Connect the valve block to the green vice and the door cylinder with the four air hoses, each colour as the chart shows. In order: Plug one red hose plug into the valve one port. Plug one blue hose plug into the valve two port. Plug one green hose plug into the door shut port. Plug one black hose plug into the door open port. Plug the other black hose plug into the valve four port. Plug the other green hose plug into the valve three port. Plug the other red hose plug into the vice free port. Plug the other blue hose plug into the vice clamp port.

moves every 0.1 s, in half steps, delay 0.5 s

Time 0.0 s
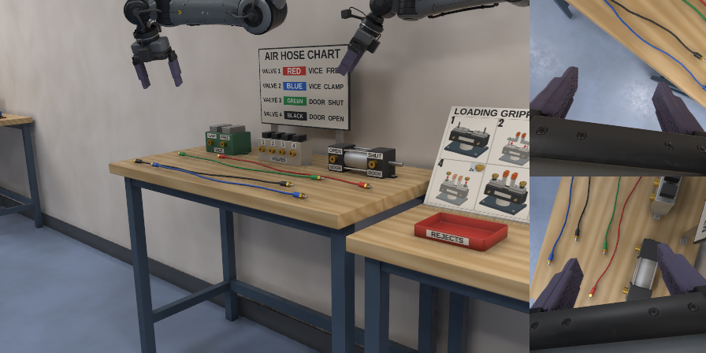C513 R559512656450584522535496594094e655462585 L428516634516593533594496466094e500472583

hold
Re513502514
Re529506535
Re538506548
Re539506554
Re534504553
Re526502542 L500500500500500500460
R500492502503504506500 L500500500500500500460
R501480508509512513500e512480477 L500500500500500500460
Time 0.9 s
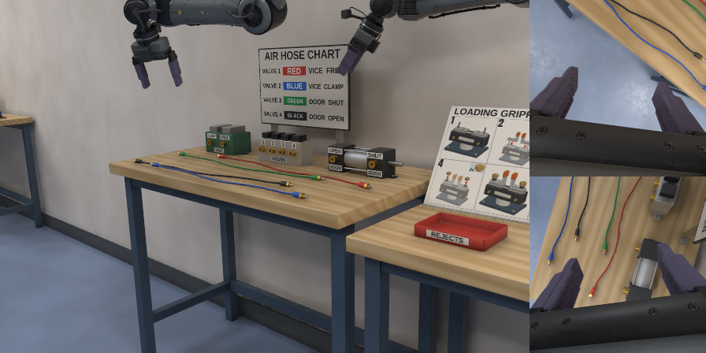C513 R559512656450584522535496594094e658462588 L428516634516593533594496466094e500472583

R504480509510512512500e509478474
R503486507508508509500e508486486
R501490506505506505500e507492497 L500500500500500500460
R488484502503506507500e525508558 L500500500500500500472
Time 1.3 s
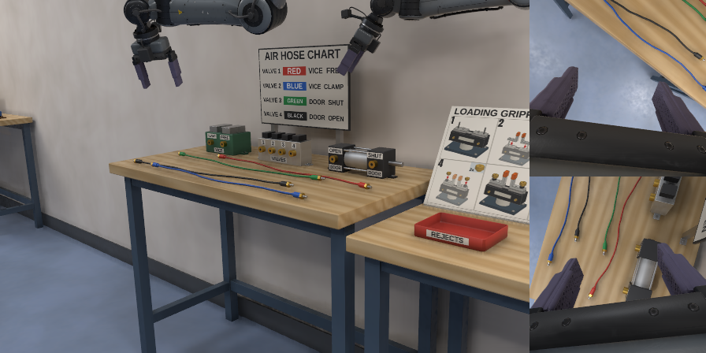C513 R559512656450583523535496594094e665463599 L428516634516593533594496466094e500471583

R482482499504504509500e548518646
R503494506505504505500e549510694
R513500506504506501500e523502677
R508498509500502500500 L510504508
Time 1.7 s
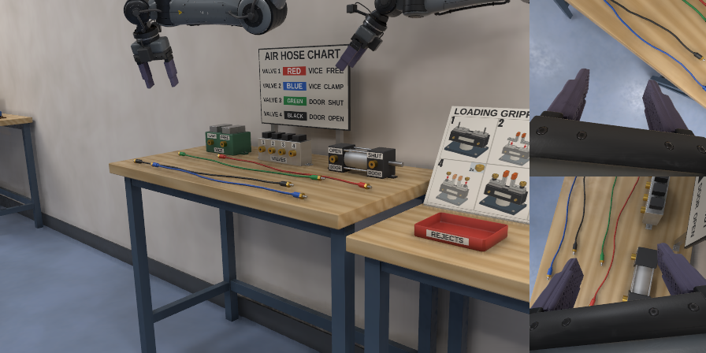C513 R559508658445578532543493590094e668459596 L428516634516593533594496466061e500472583

hold
R507500505
hold
hold
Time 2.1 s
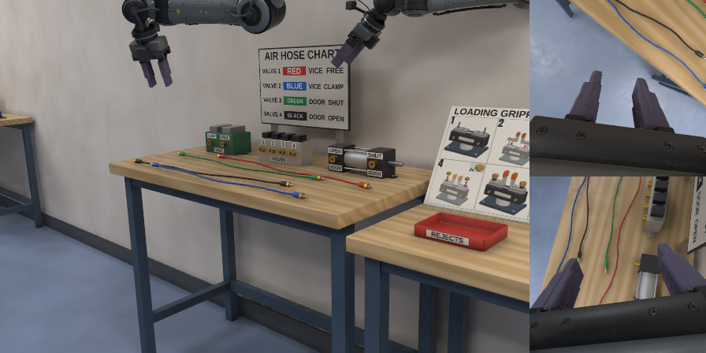C513 R557506657443574534545494589094e674461613 L427515634515593532594496466040e500471583

R507500503
Re498500488
R507500503
Re497498486
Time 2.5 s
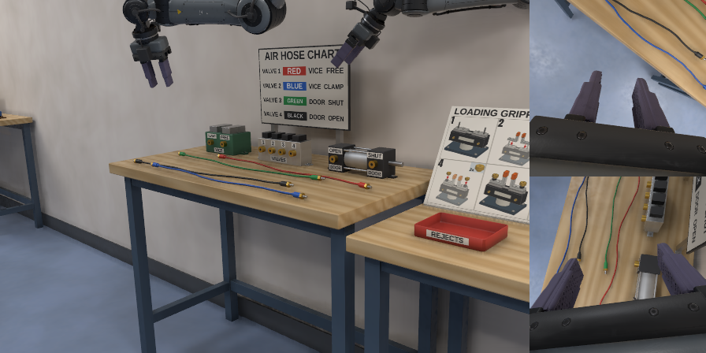C513 R556506657442574534546495589094e674461613 L427515634515593533594496466040e500472583

hold
hold
hold
hold
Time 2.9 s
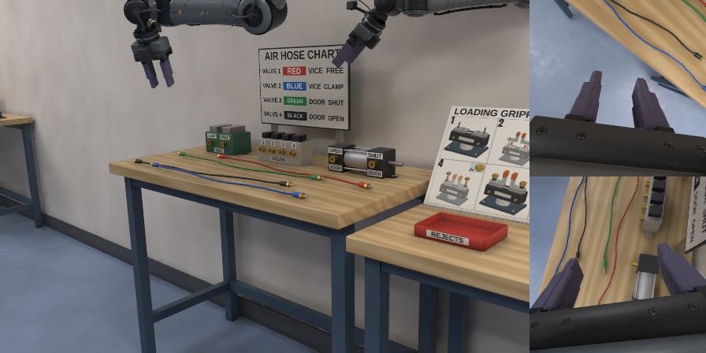C513 R558506658443575534546494589094e674461611 L428516634516593533594496466040e500472583

hold
hold
hold
hold
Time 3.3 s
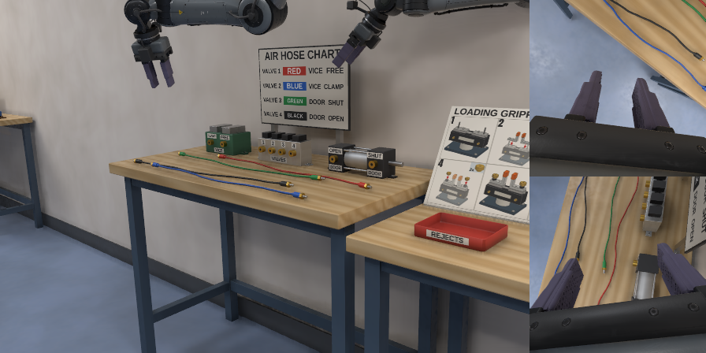C513 R557505658443574534546494589094e673461610 L428516634516593533594496466040e500472583

L500502498500502502500
L497506496499506504500
L497508494497510507500
L494510491498514511500
L493514487496518513500
L493516485495522515500
L491518483495526519500
L490520481494532522500e501508482
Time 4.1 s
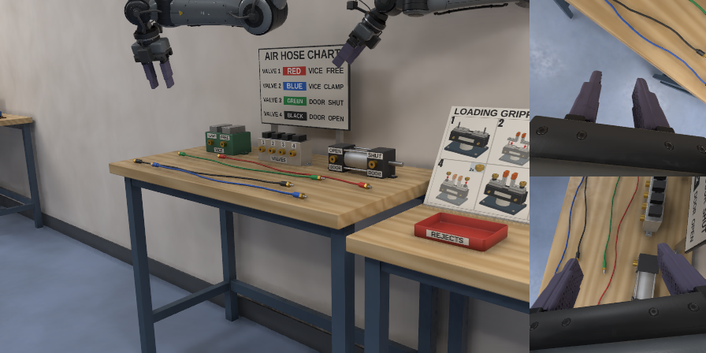C513 R557506658443574534546494589094e673461610 L428517634515594532593498463040e500472582

L490522480492536522500e498508480
L490524478488540523500e503512475
L491528475486544525500e505514473
L491528475487550527500e507514472
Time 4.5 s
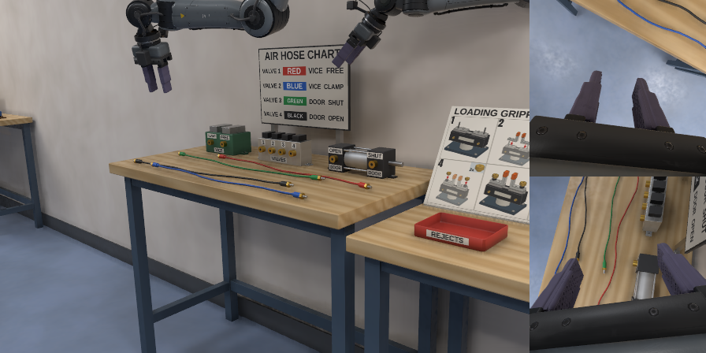C513 R557505658443574534546494589094e673461610 L426520630508596526584508447040e502474578

L491528475484554525500e508516468
L493528475481558526500e509514464
L495528474479562526500e511514463
L497530476477566527500e511514461
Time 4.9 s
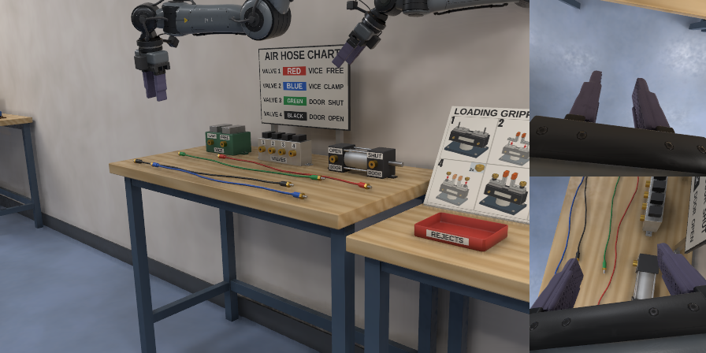C513 R557505658443574534546494589094e673461610 L424525626498598518565515426040e502476575

L501532475472570526500e513514459
L505532475470574524500e512512457
L508532476468576522500e514512455
L512530479466578523500e514510455
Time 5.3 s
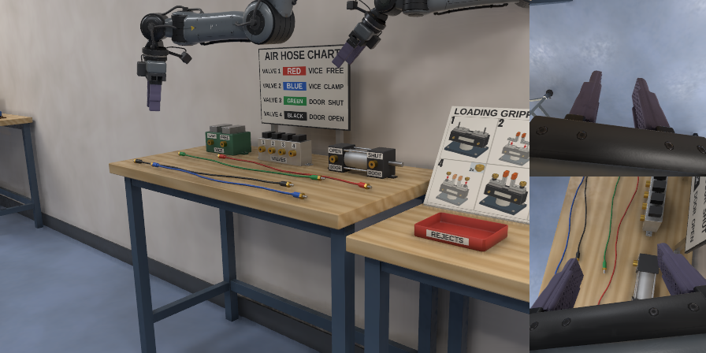C513 R557505658443574534546494589094e673461610 L422531620484598509524513404040e503479568

L495502517467584531500e499504462
L463440597472598548500e464492480
L451388660477608563500e436482494
L477378677476610568500e430476495
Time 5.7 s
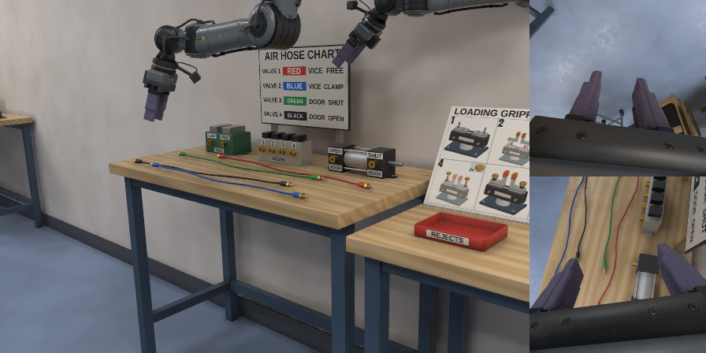C513 R557505658443574534546494589094e673461610 L422538615468595501469491405040e506482558

L518392670472610568500e431472493
L552410657472608568500e435468490
L579436638472606568500e436466486
L605464612472604566500e438462483
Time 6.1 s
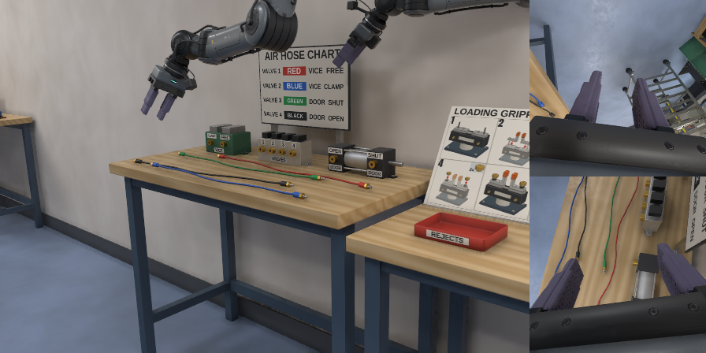C513 R557506658443574534546494589094e673461610 L418532628443581511425454452040e504483551

L621494581469600563500e439460481
L629520547470598559500e443458478
L631544514472594554500e446456476
L627562482474592554500e451456477
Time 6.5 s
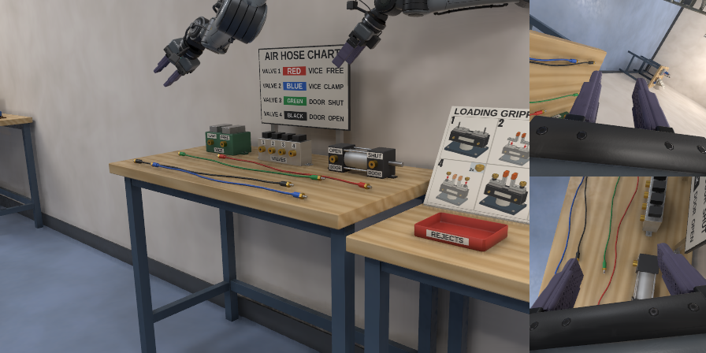C513 R557505658443574534546494589094e673461610 L424510664433553552452416525040e489476550

L618572459476590555500e457462478
L607576439481586552500e464464480
L595576423485584548500e468464480
L584572407490580543500e472464479
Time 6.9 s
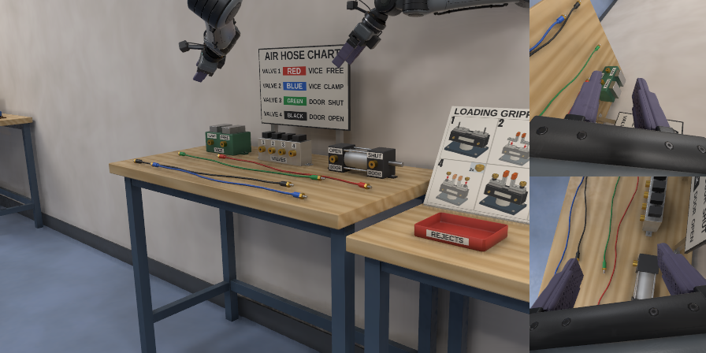C513 R557505658443574534546494589094e673461610 L452510679464543582527420554040e475468546

L574568394493576536500e474466479
L564562386493570530500e478466480
L555556382496564523500e480468479
L547548381499558516500e482470481
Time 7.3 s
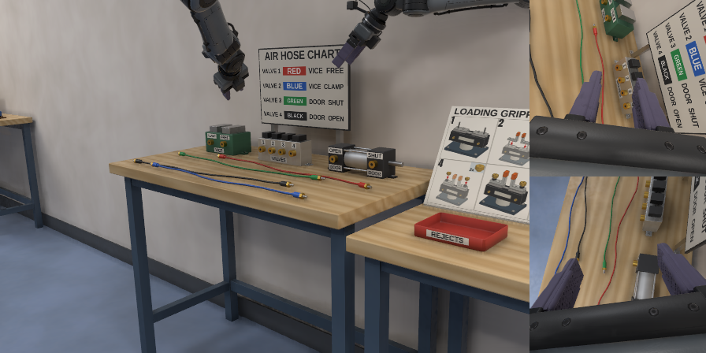C513 R557505658443574534546494589094e673461610 L480529666507552585588457520040e465457540

L539536385500554512500e484474483
L529522405504546511500e487476486
L519514431508538509500
L513506449512532508500
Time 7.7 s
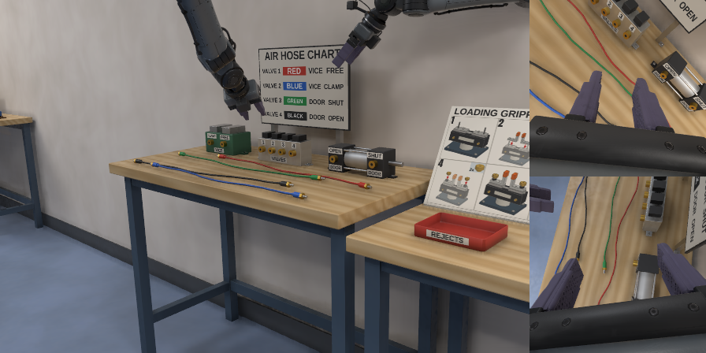C513 R557505658443574534546494589094e673461610 L493541644533560573594477476040e461452536

L510504455511528506500
L509502460509524504500
L508502468507520505500
L507502474507516503500
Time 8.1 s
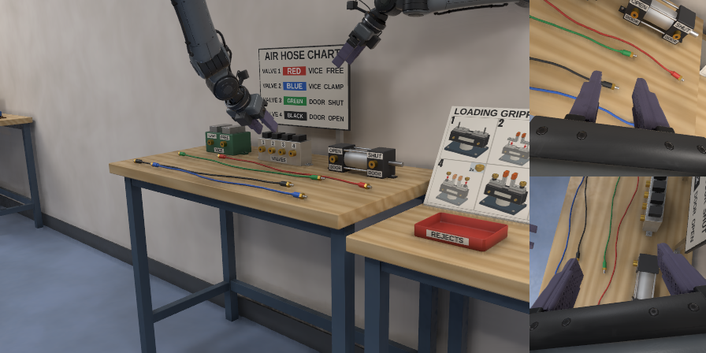C513 R557505658443574534546494589094e673461610 L501548621552563558580488442040e457446532

L505500481504510501500
L502500487502506502500
L501500494502504500500
hold
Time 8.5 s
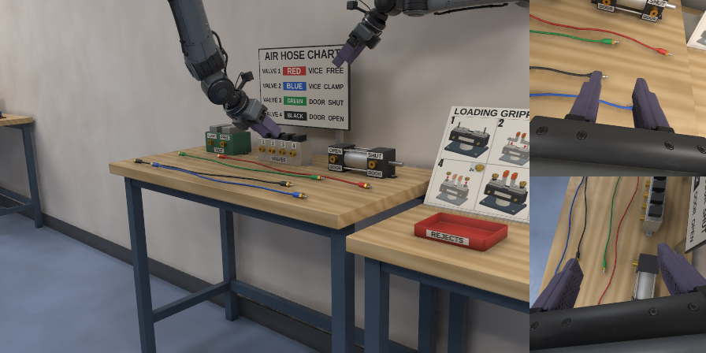C513 R557505658443574534546494589094e673461610 L504549610561561551566497425040e456443531

hold
hold
B500500497
B499502492
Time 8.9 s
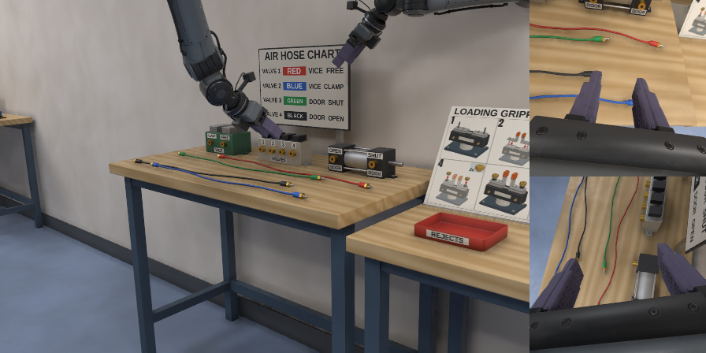C513 R557506658443574534546494589094e673461610 L505549607563560549561500421040e456442530

B498504484
B497505477
B496507470
B495508464
B495510458
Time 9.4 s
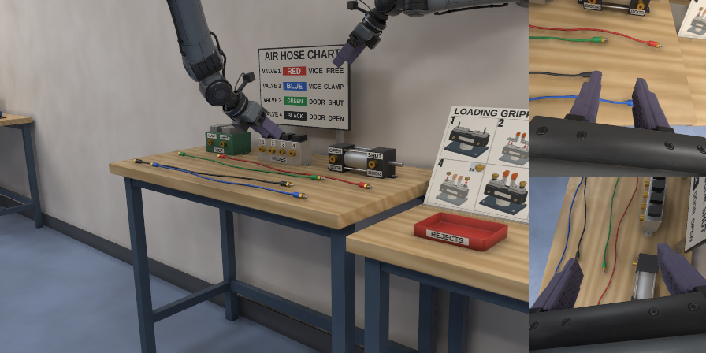C513 R558505658443574535546494588094e673461610 L505549607564560548560500420040e455442531

B494511452
B494512446
B493514441
B493515436
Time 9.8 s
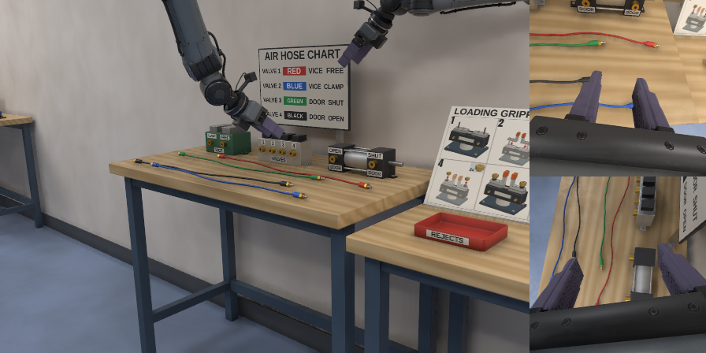C513 R563505656446574539553494585094e674461601 L506549610567560543554500416040e452443537

B492516432
B492517428
B492517425
B491518423
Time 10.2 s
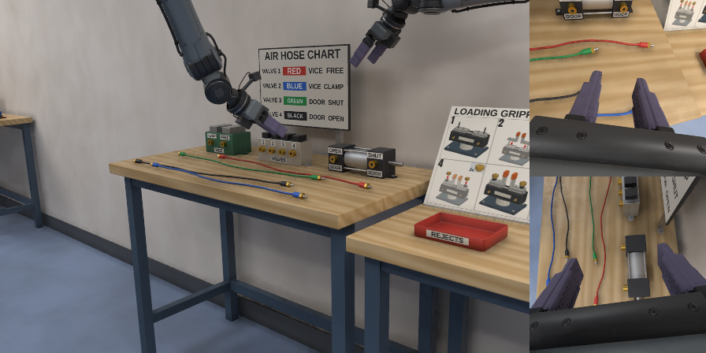C513 R575505652454574548567494574094e674461575 L511549617574560530538500407040e443443556

B491519421
B491519419
B491519418
B491519418
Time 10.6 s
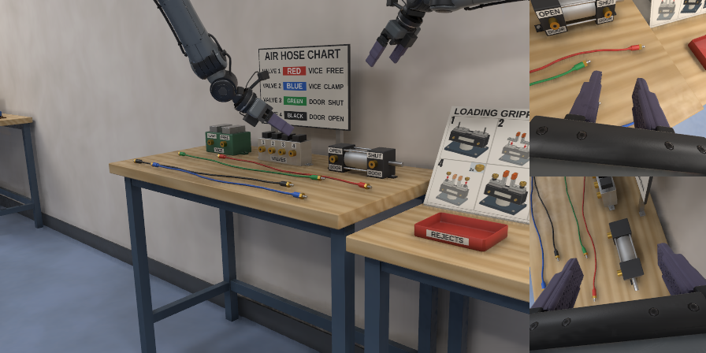C513 R586505644464574556580494559094e670461554 L516549622578560515519500402040e439443572

B491519419
B491519421
B491518422
B492517424
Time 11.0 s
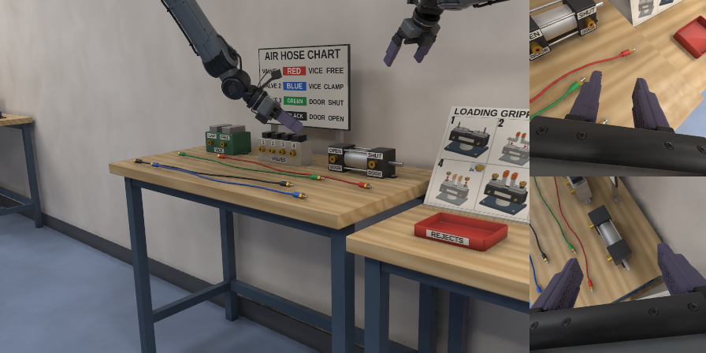C513 R598505632479574563593494538094e657461524 L525549628580560496495500400040e438443599

B492517427
B492516431
B492515435
B493514439
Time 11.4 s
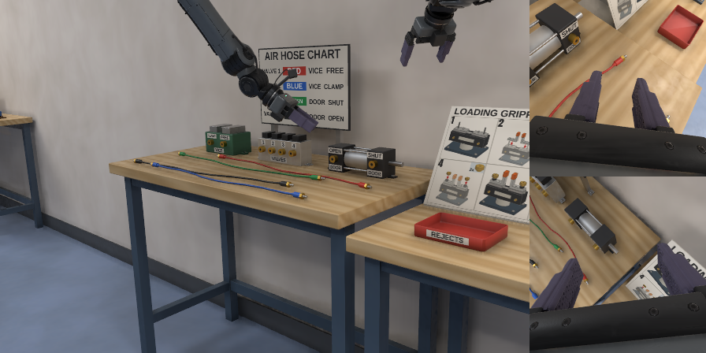C513 R607505617495574567599494513094e637461498 L535549632576560476470500405040e443443625

B494513444
B494512450
B495510456
B495509462
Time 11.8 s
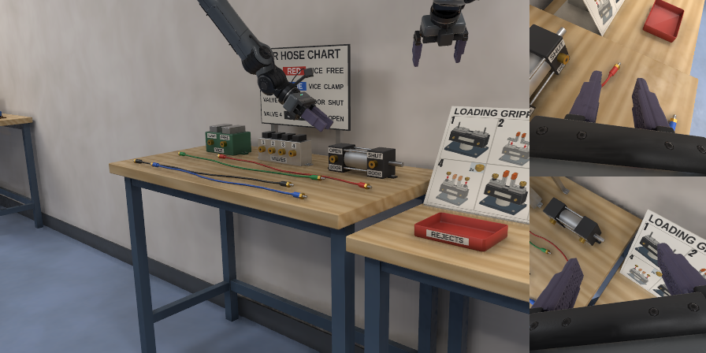C513 R612505602510574566599494491094e614461479 L545549633569560459449500414040e454443647

B496507468
B497506475
B498504482
B499502489
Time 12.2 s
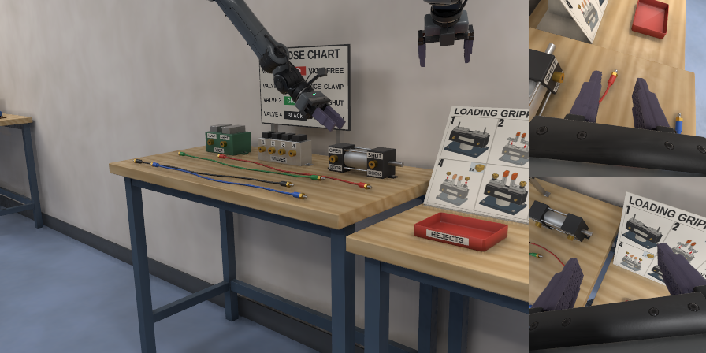C513 R613505591521574563596494474094e593461468 L552549632561560448435500424040e465443662

hold
hold
hold
hold
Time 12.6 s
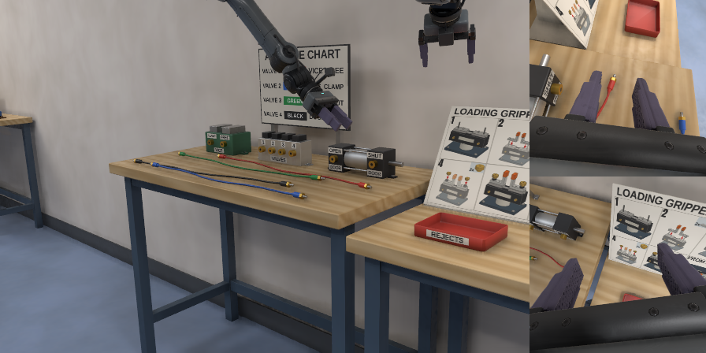C513 R613505585527574561594494465094e580461464 L556549631556560443429500430040e473443670

L507518493500500502494
L512538486502500502500
L520558478502500502500
L522572476505500503500
L526576475505500505500
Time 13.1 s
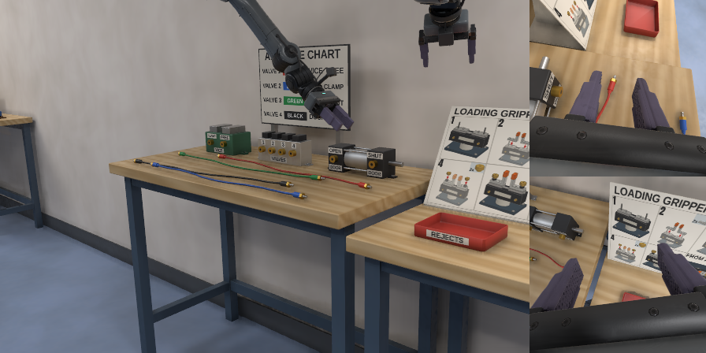C513 R613506584528574561593494464094e578461463 L556549631555560442428500431040e475442671

L524576475505500505500
L524576475505500503500
L523576473505500503500
L522568476505498503500
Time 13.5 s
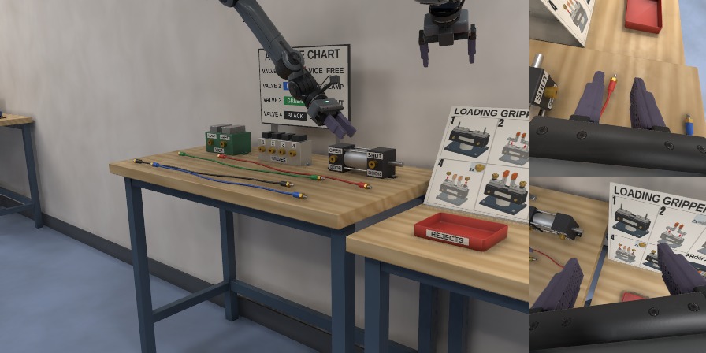C513 R613506584528574561593494464094e578461463 L560559627554562443428500431034e483451667

L520556478503498504500
L512542486
L507528495
L502516498
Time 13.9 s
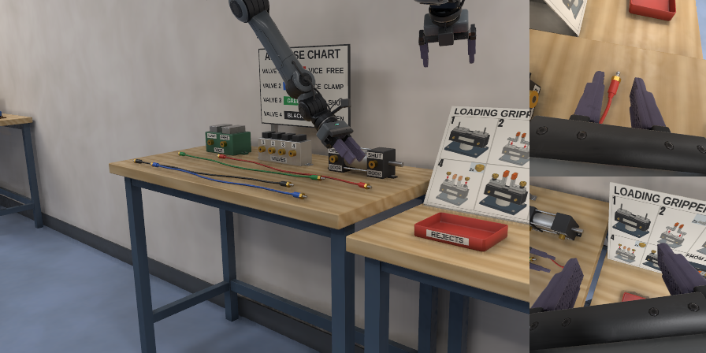C513 R613506584528574561593494464094e577461463 L564575622552565445427500431034e492460661

hold
hold
hold
L498500502500500500466
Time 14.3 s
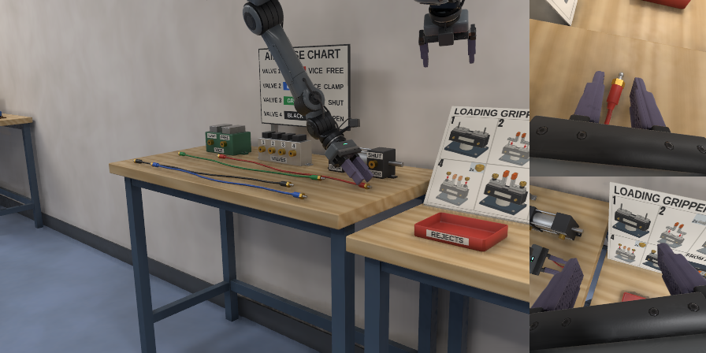C513 R613505584528574561593494464094e578461463 L569587617551567446428499431034e501469651

hold
hold
hold
hold
hold
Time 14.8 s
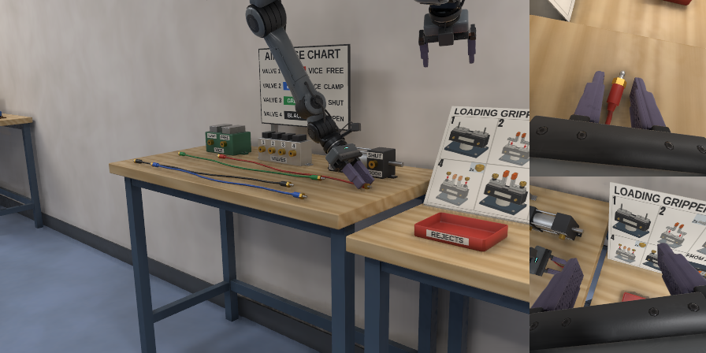C513 R613505584528574561593494464094e578461463 L569589617551567446428500431034e502471649

hold
hold
L500496500
L500478498500496500500
